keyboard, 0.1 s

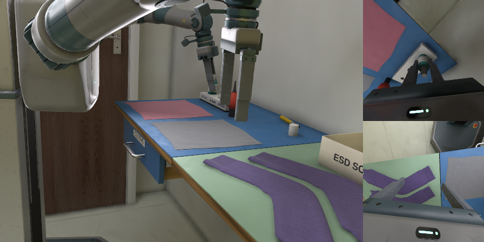R 120 178 770, 0 100 0, -12 0 99, 128. L 142 260 1457, 25 97 -8, 29 0 96, 34. Base. Camera 1139, 1 27 96, 100 -6 0

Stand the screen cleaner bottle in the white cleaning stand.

L> z18
